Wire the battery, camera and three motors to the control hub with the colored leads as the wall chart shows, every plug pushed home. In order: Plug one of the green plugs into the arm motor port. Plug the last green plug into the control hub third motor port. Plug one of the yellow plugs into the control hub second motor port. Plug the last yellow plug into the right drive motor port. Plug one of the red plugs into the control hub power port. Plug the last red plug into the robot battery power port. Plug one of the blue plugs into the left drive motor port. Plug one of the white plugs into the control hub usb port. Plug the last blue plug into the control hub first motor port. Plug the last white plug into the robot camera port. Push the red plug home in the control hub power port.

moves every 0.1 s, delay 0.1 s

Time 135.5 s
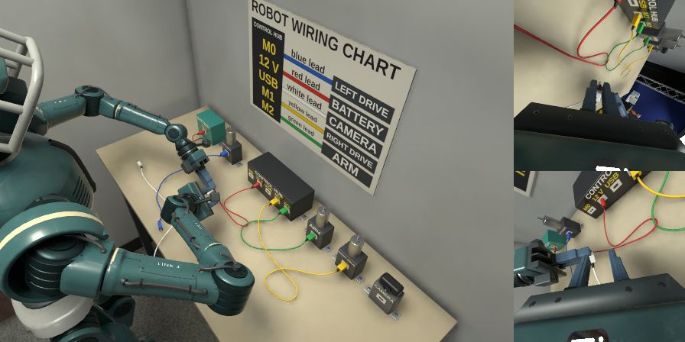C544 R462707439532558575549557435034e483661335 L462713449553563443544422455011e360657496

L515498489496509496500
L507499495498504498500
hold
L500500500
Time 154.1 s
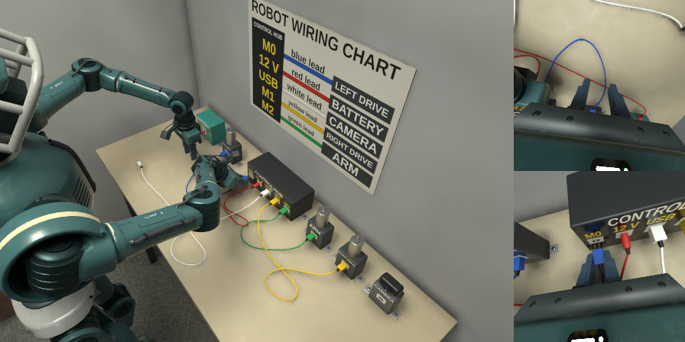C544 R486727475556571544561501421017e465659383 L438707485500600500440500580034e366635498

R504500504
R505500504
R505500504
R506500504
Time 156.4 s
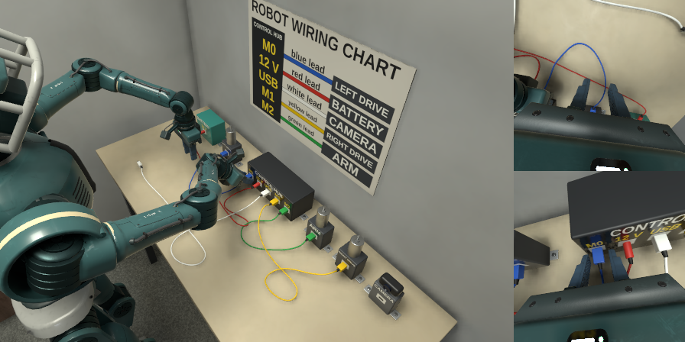C544 R489726478556571544561501421034e463659384 L438707485500600500439500579034e366635498

R484475487 L464507513500470500500
R482473485 L460507514500466500500
R481476481501500502500 L460507514500465500500e463500506
R480480476503500504500 L462507514500466500500e463499504
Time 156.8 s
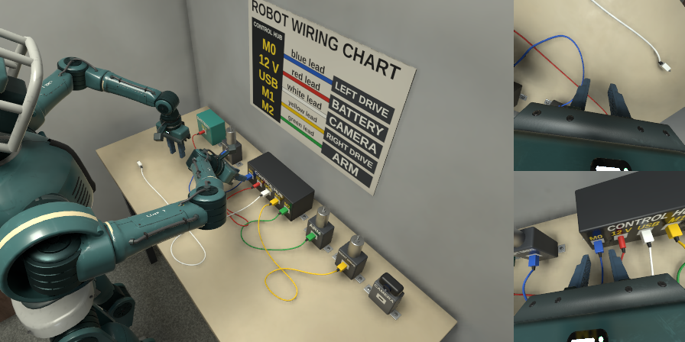C544 R482717472555571544561502421034e469653380 L424709490500600500412500547034e354636501

R478485471507501508500 L461507515500466500500e463500502
R476488466513501513500 L460507514500466500500e462501500
R475491462517501516500 L461507514500466500500e462501498
R474493457520502516500 L461507514500466500500e462500496
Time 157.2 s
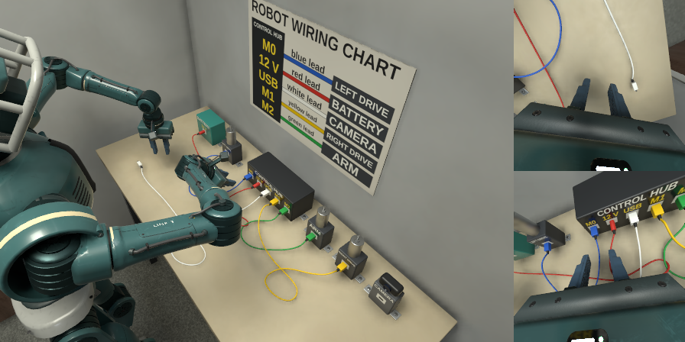C544 R474711462548571551560516422034e478651368 L409712495500600500400500506034e338635502

R475495458520502514500 L461508514500466500500
R478494464518501511500 L463510513500466500500
R482495472514500508500 L466512512500471501500
R488497480510500506500 L469515511500480501500
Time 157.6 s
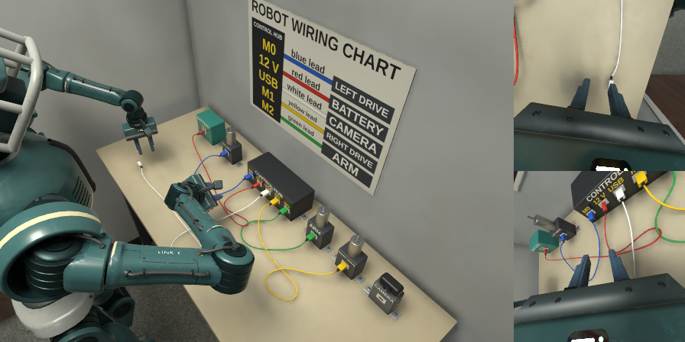C544 R464708443534562570552550431034e484657345 L392716501501600500412500453034e322636500

R493499489506500503500 L473517510501490500500
R497500495503501501500 L476520509
L483517507
hold
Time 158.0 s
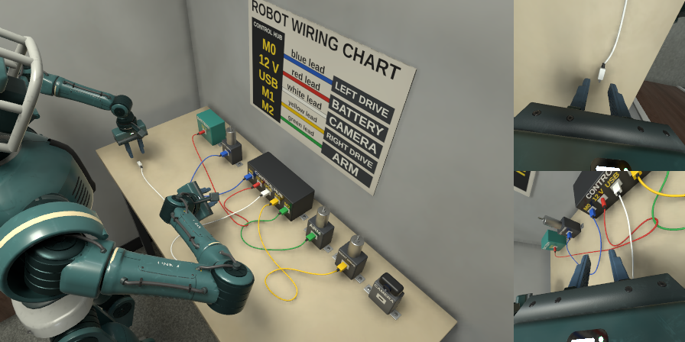C544 R461707439533558575549557434034e483660336 L381724505500600500419500442034e314637497

L498502501
hold
hold
hold
L501508500
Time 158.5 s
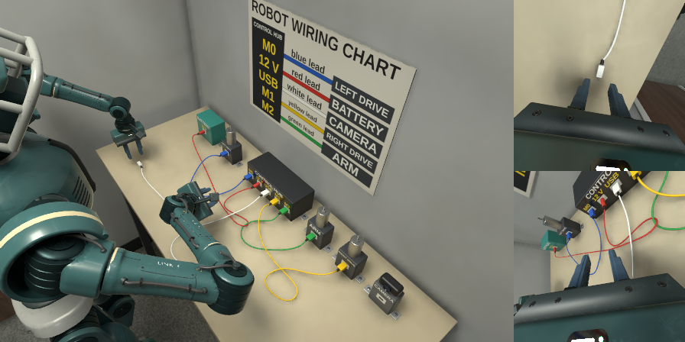C544 R461707439533558575549557434034e483661336 L380725506500600501419501442034e313637496

L501515500
L501518500
L501516500
L500515500
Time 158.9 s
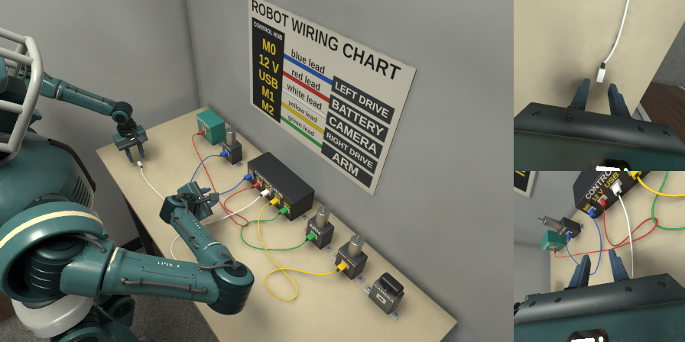C544 R461707439533558575549557434034e483661336 L380731506500600500419500442034e315638497

L500513500500500500500
L500508500
L500503500
hold
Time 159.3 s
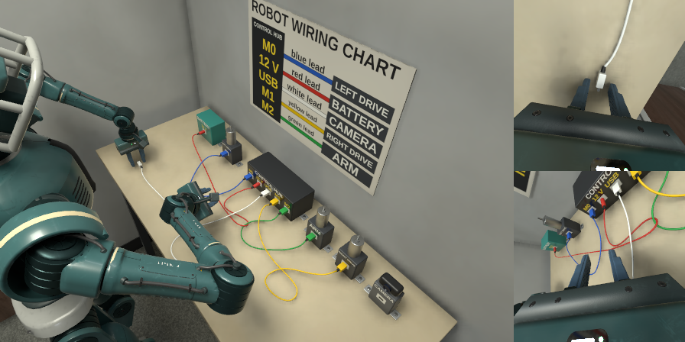C544 R461707439533558575549557434034e483661336 L380735506500600500419500442034e317640498

L500500500500500500466
hold
hold
hold
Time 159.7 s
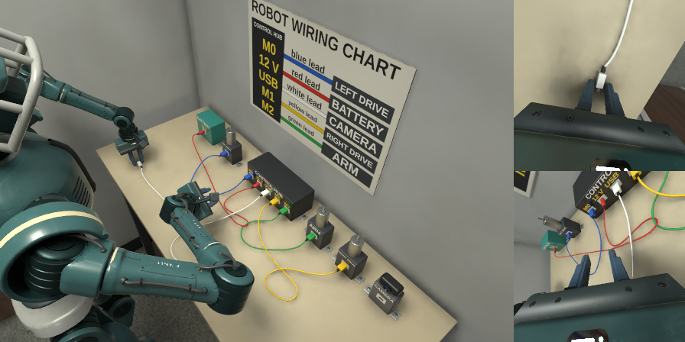C544 R461707439533558575549557434034e483661336 L380735506500600500419500442016e317640498

hold
hold
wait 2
L504484495
L509470490
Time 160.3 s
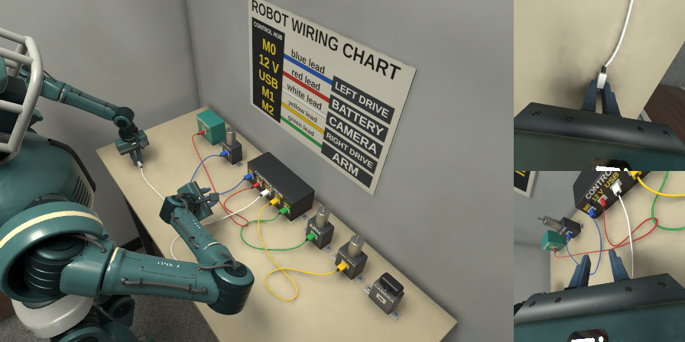C544 R461707439533558575549557434034e483661336 L380735506500600500419500442011e317640498

L516466486501502499500
L522472483501505497500e507492503
L531480480503513493500
L539486477506521488500
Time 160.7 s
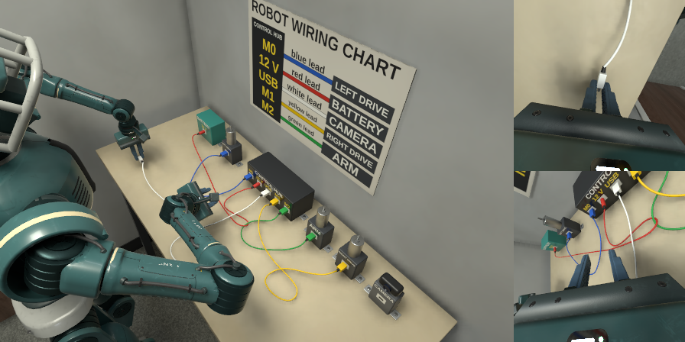C544 R461707439533558575549557434034e483661336 L386723500502600501417503445011e317637498

L546492472506526485500
L550495470505527484500
L552496469503526484500
L552496468502526484500
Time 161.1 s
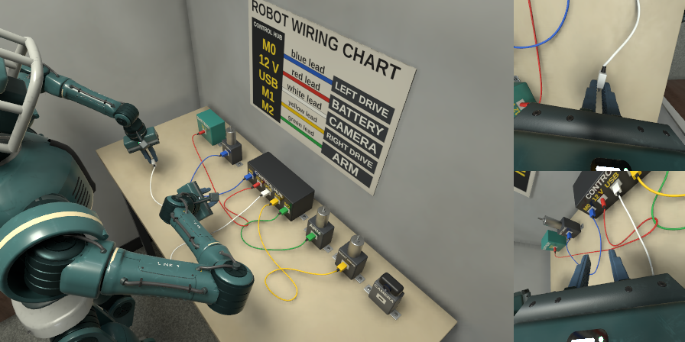C544 R461707439533558575549557434034e483661336 L404719490522597506406523476011e323638500

L551495467500526484500e527504504
L551495466499526483500e528504503
L550495466497526483500e530506501
L550496465495526484500e532508500
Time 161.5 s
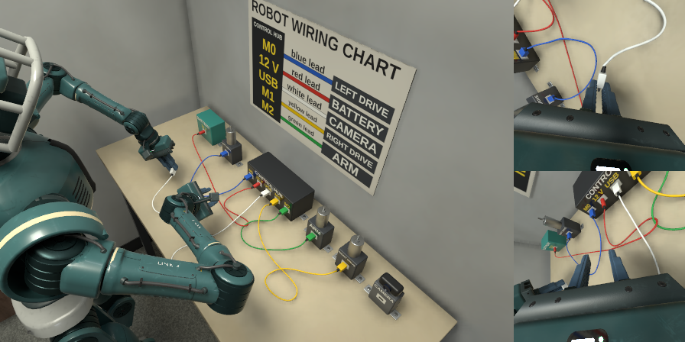C544 R461707439533558575549557434034e483661336 L426717476544590495411544511011e335640501

L550495465494526485500e536509498
L548495465493526485500e536511496
L546494466492525486500e534522492
L543495468491524488500e530536487
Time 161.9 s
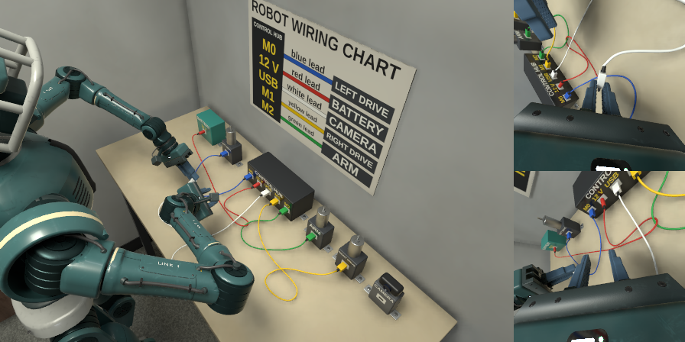C544 R461707439533558575549557434034e483661336 L446715462556577469433564537011e350644501

L539495470490522490500
L535495472490520490500
L526496479493515492500
L517498485495510495500
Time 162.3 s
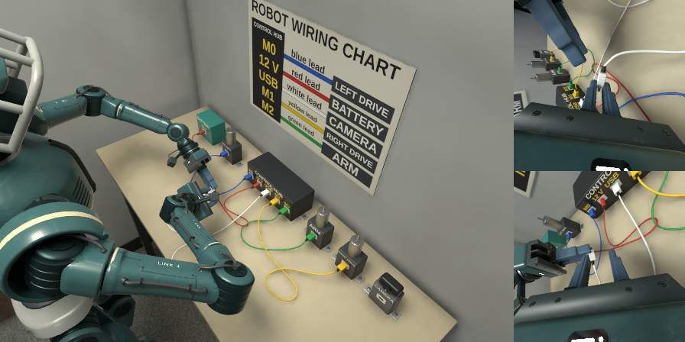C544 R461707439533558575549557434034e483661336 L463712449552562442457578545011e363659494

L509498492498505497500
L503499497499502499500
hold
hold
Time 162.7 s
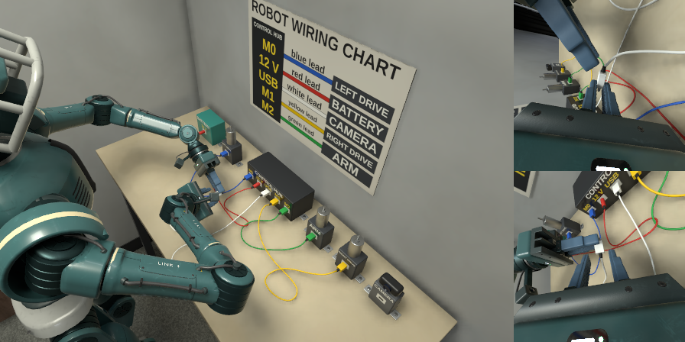C544 R461707439533558575549557434034e483661336 L468712445550557435466582546011e368663491

hold
R502504504500499500500
R504508508
R505510510
R505508510500500501500
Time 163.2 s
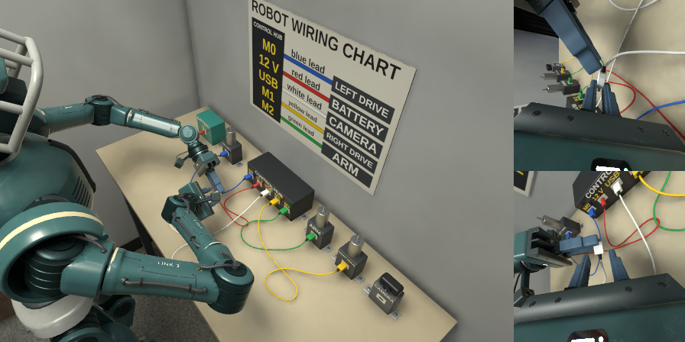C544 R462709441532558575550557435034e483661337 L468712445550557434466582545011e368663491

R504507510
R503506508
R502504505
hold
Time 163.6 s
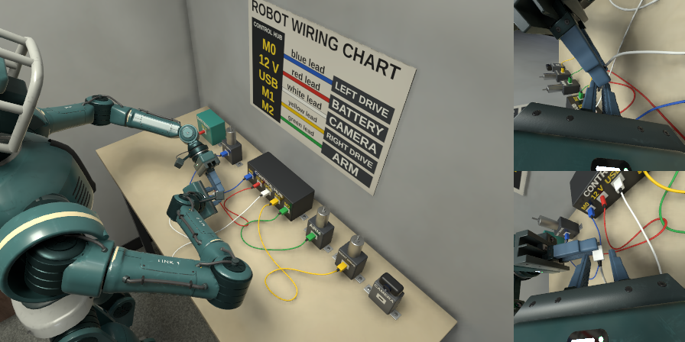C544 R464712444531558575549558435034e482662340 L468712445549557435465582546011e368663491

hold
R500500500500500500466
hold
hold
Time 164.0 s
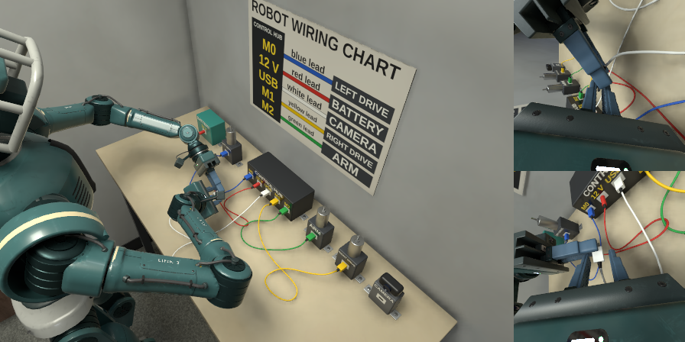C544 R464712445531558575549558435034e482663340 L468712445550557435466582546011e368663491

hold
hold
L500500500
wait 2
L500500500500500500515
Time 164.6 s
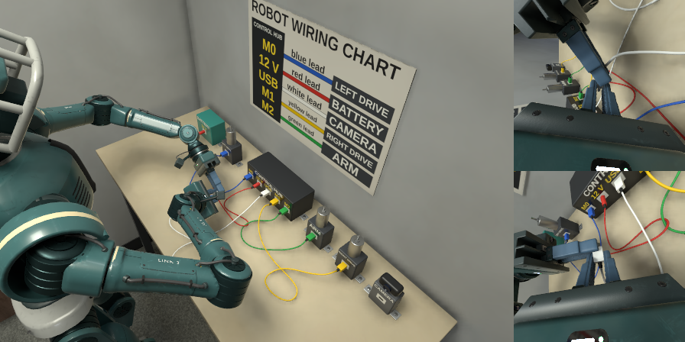C544 R464712445531558575549558435017e482663340 L468712445550557435466582546011e368663491

hold
hold
R500500500
L496496505
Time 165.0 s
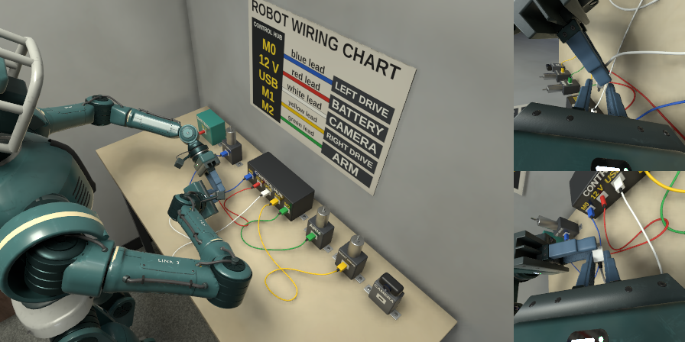C544 R464713445531558575549558435017e482663340 L468712445550557435466582545026e368663491

L489489515
R508500491497500499500 L484486523504500503508
R524500474493500497500 L481489527512500509500e492470514
R537500461490500495500 L480495527520501515500e501459513
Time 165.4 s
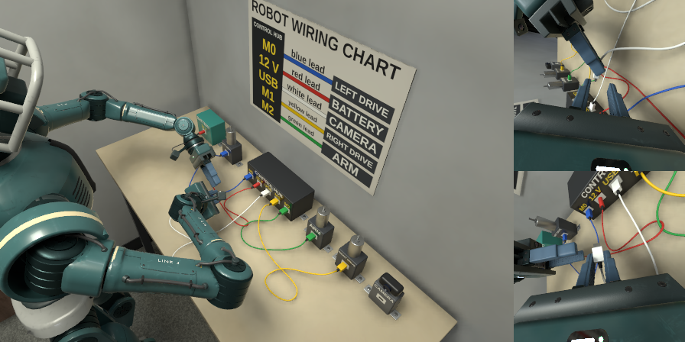C544 R466713443532560573550555433017e482662339 L463708452548561437463579549034e364660493

R541501456489499494500 L479498529525501519500e509456509
R540501456489499494500 L477501531528500521500e514458504
R540501456489500494500 L477501533530500522500
R540501456489500494500 L477500532530500522500
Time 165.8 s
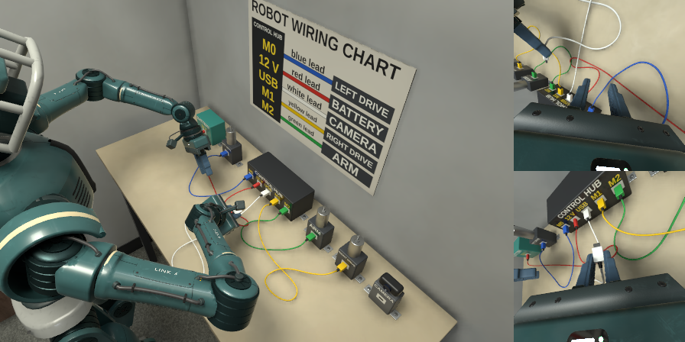C544 R483713425537567564554540426017e486652325 L454707464527589464446545571034e366643497

R541500457490500494500 L477499532530500522500
R541500457490500493500 L482498526524500517500
R541500457490500492500 L490498514513500509500
R540500458491500492500
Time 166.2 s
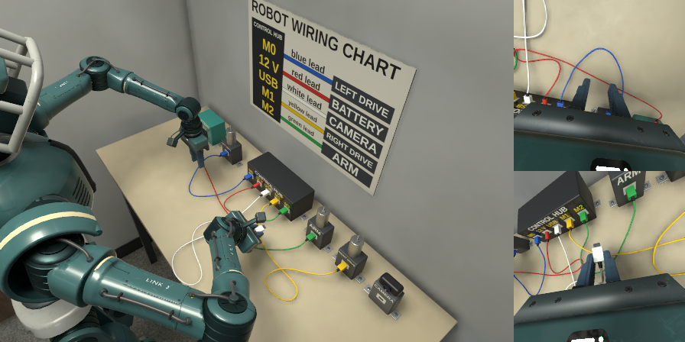C544 R500713407544572554558524422017e485643311 L446707475501600499440502580034e374632495

R542499457491500492500e491486474
R541500457491500491500e491488477
R541499457492500491500e490491478
R531500466494500493500
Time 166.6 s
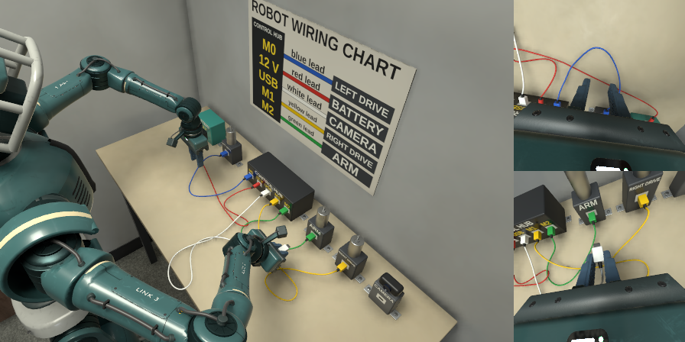C544 R518713389553572545560506420017e481638300 L445707476500600500440500580034e375631495

R517499483497500496500
R504500496
hold
hold
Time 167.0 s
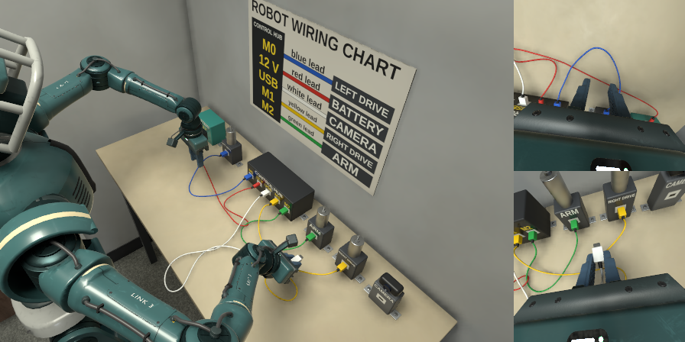C544 R524713383557571542560500420017e479637296 L445707476500600500440500580034e375632495

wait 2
B500498500
B500493500
B500486500
L501500499 B500480500
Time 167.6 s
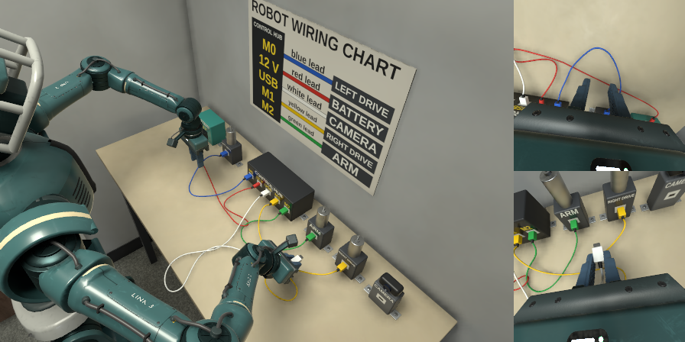C544 R524712382557571542560500420017e479637295 L446707475500600500440500580034e376632494

B500476499
B500472499
B500468499
B500465500
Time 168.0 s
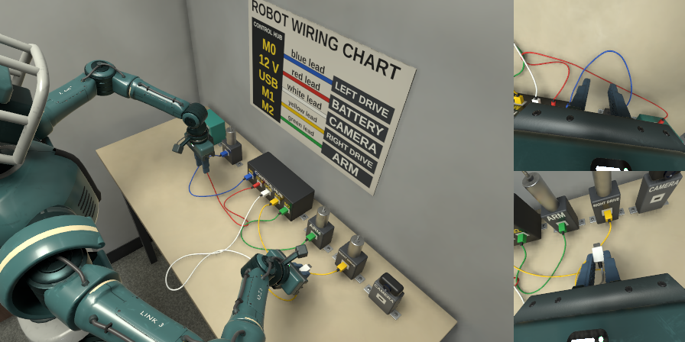C544 R530712374557571542560500420017e485637287 L452707467500600500440500580034e382632486

B500463500
B500462499
B500462499
B500463499
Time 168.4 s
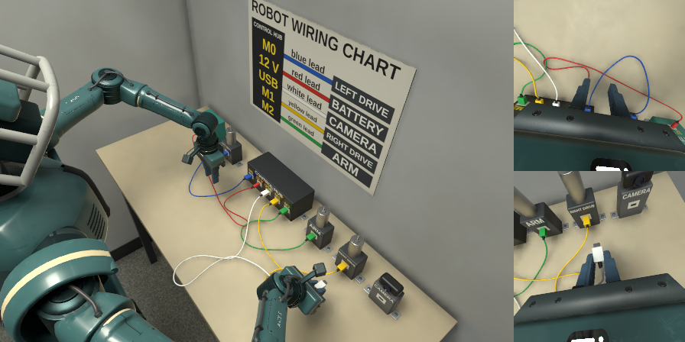C544 R539713362557571542559500420017e494637275 L461707455500600500440500580034e391632474

B500465500
B500467500
B500470499
B500473499
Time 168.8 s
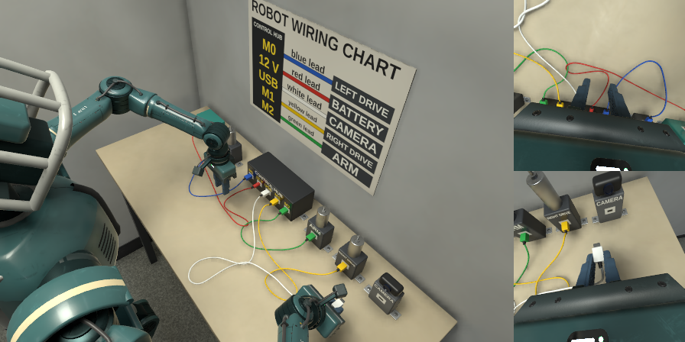C544 R548713350557571542559500420017e503637263 L470707443500600500440500580034e400632462

B500478499
B500483500
B500489500
B500494500
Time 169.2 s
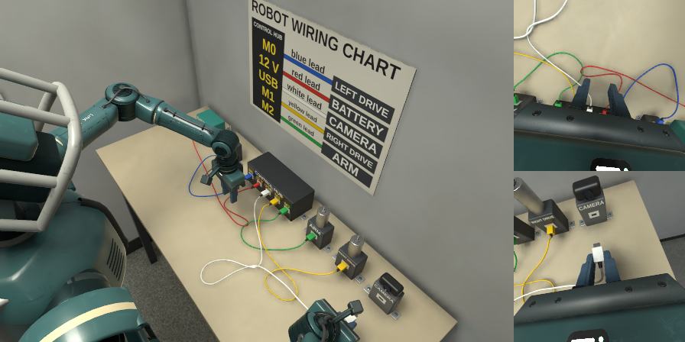C544 R554713342557571542559500419017e508637255 L476707435500600500440500580034e406632455

hold
hold
hold
R513505510
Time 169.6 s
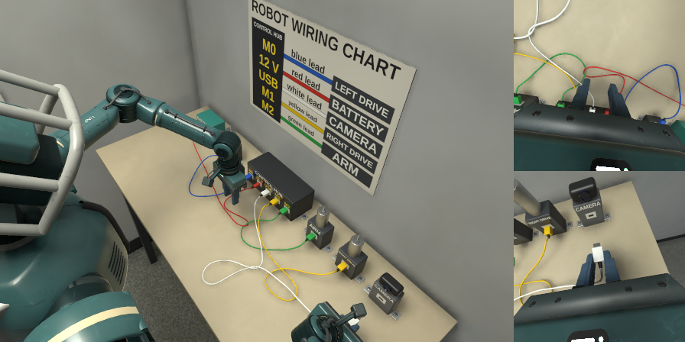C544 R555713341557571542559500419017e509637254 L477707434500600500440500580034e407632453

R527510520500499500500
R531514524
R527515522500499500500
R521516518
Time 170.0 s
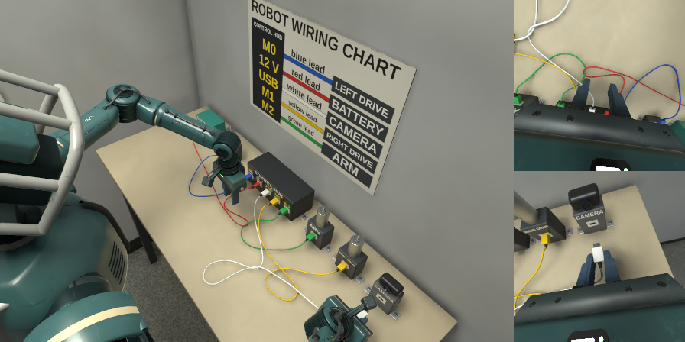C544 R562715346557571542560500420017e513638262 L477707434500600500440500580034e407632453

R517517515
R514520513
R512518512
R507512507
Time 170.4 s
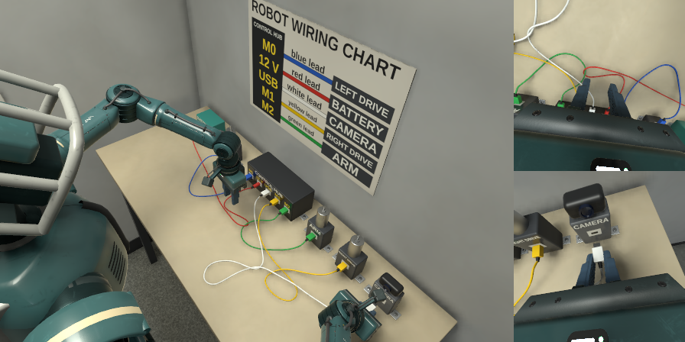C544 R571723354556571543560500420017e516643273 L477707434500600500440500580034e407632453

R502504503
hold
hold
hold
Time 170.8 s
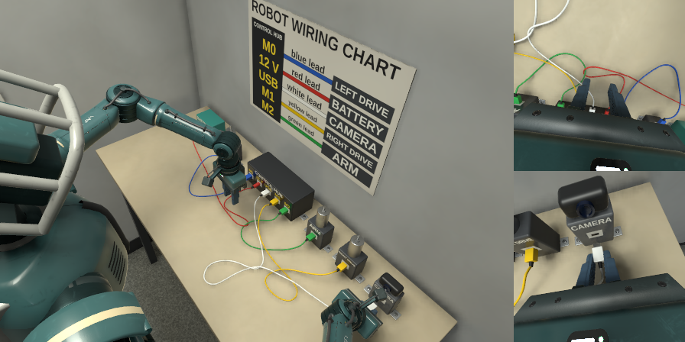C544 R573726356556571543560500420017e517645276 L477707434500600500440500580034e407632453

R503499501
R505499503500500499500
R506499505
R506499505501499499500
R505499504
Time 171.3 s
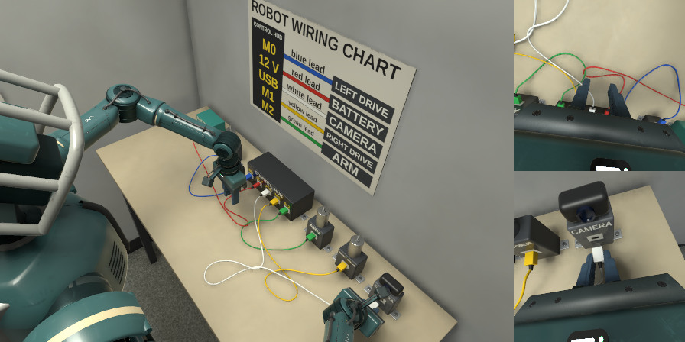C544 R574726357557570543560500420017e517645278 L477707434500600500440500580034e407632453

R504500502
R504500503
R505500503
R505500504
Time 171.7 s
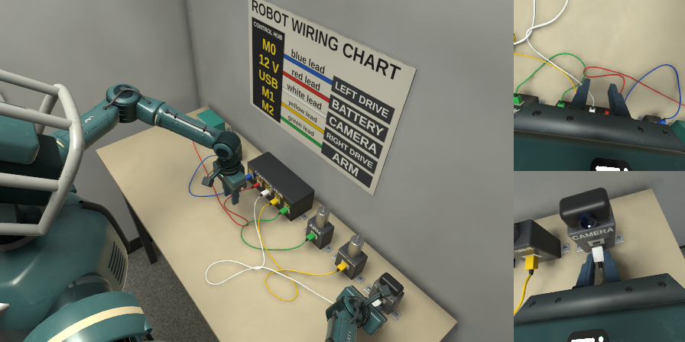C544 R576726358557570544561500421017e517645279 L477707434500600500440500580034e407632453

R505499504
R507499505
R508499506
R509499506
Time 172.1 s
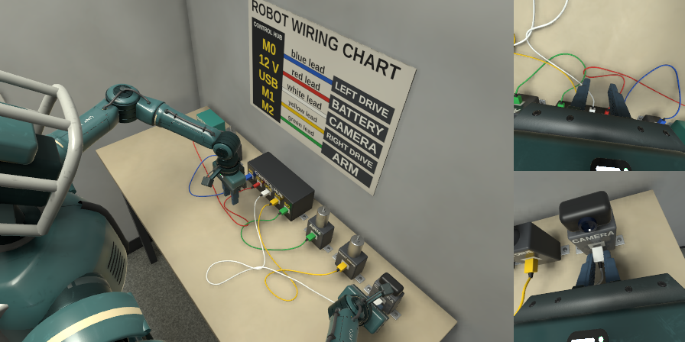C544 R577726359557570544561500421017e518645281 L477706434500600500440500580034e407632453

R510499507
R505499504
R503499502
R501499501
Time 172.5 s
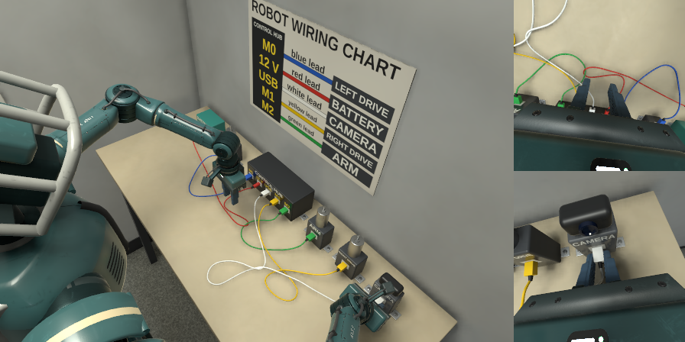C544 R578726360556570543561500421017e518645283 L477706434500600500440500580034e407632453

R500499500
R499499500
hold
hold
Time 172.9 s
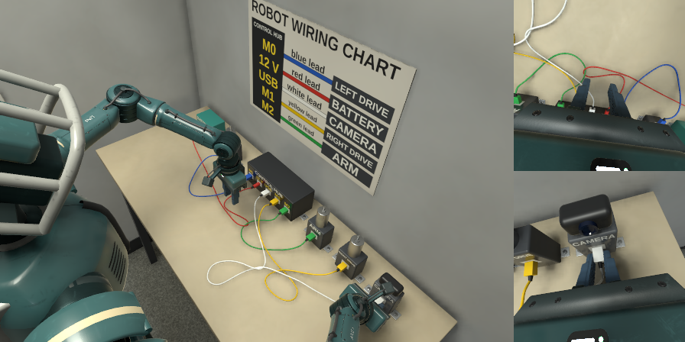C544 R578726360557570544561500421017e518645282 L477707434500600500440500580034e407632453

hold
hold
R499499499500500500517
hold
R499499499
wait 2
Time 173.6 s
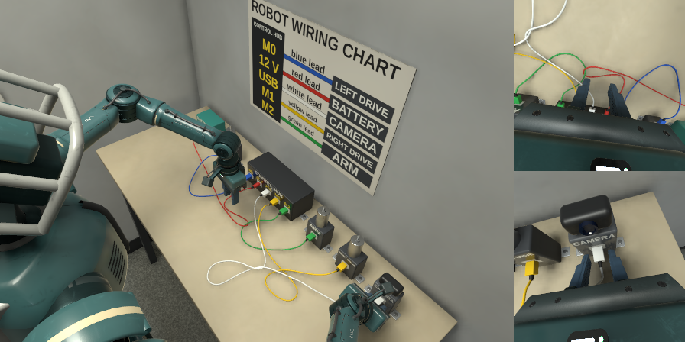C544 R578726360557570544561500421034e518645281 L477707434500600500440500580034e407632453

hold
R497495497
R491486493
R486478489
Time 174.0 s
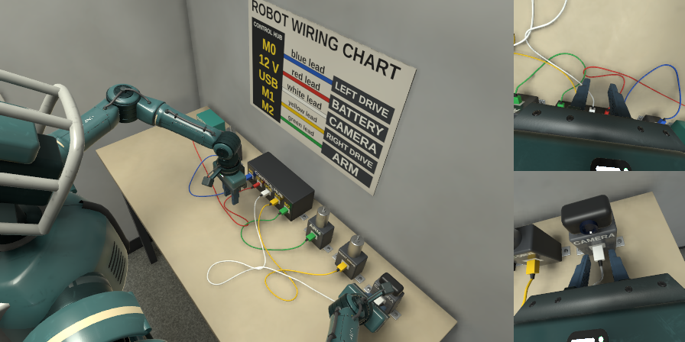C544 R577724359557570544561500421034e518644281 L477707434500600500440500580034e407632453

R483475488
R482475487
R481475487
R480474485
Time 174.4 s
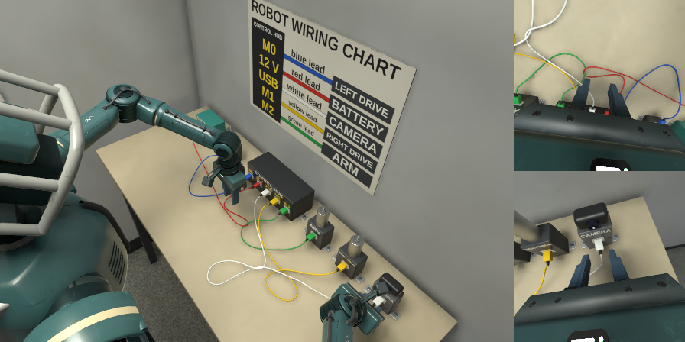C544 R571715354557570544561500421034e516639270 L477707434500600500440500580034e407632453

R478473483
R475472482
R473471481
R479477485
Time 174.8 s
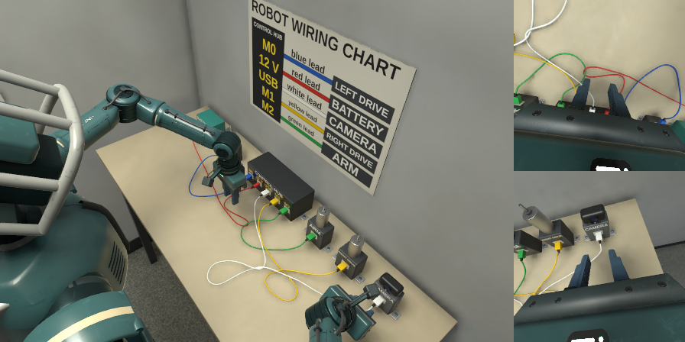C544 R560703346557570544561500421034e512634258 L477707434500600500440500580034e407632453

R489488492
hold
hold
hold
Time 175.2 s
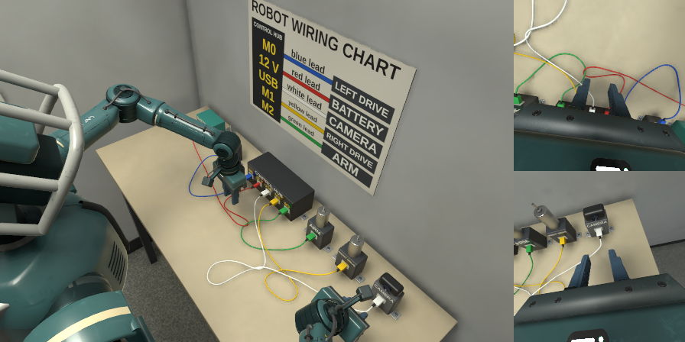C544 R556698343557570544561500421034e508632251 L477707434500600500440500580034e407632453

hold
L508506515504500494500
L516512530509500488500
L519515538511500486500
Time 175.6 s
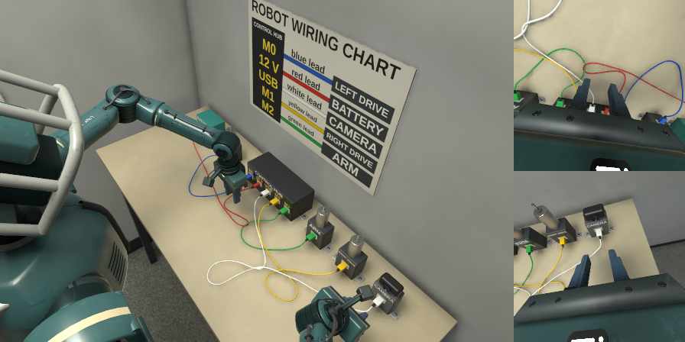C544 R556698343557570544561500421034e508632251 L478707436503600502440500580034e407632454

L520514537511500485500
L520515537511500485500e495507502
L520514537511500485500
L518512533510500487500
